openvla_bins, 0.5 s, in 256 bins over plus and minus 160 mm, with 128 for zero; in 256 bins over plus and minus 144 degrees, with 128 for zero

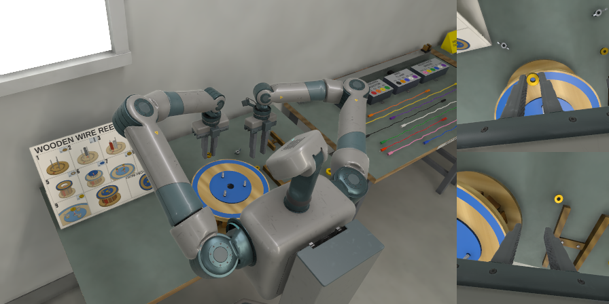R 119 3 1604, -5 85 53, 79 -29 54, 45. L -76 6 1523, -8 71 70, 87 -29 40, 24. Base. Camera 2115, 8 -72 -69

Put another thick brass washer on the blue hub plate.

130 167 202 134 123 126 90 208 167 79 128 125 126 25 128 128 128
